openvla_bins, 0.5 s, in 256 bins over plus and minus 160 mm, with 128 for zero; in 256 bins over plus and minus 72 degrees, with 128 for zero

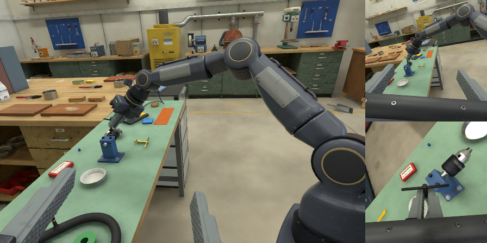R -260 10 785, -65 67 35, 58 14 80, 7. L -43 68 187, -6 -35 93, 96 22 15, 110. Camera 488, -5 -90 -42

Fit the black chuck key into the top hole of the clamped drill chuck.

113 113 188 177 104 112 1 128 128 128 128 128 128 255
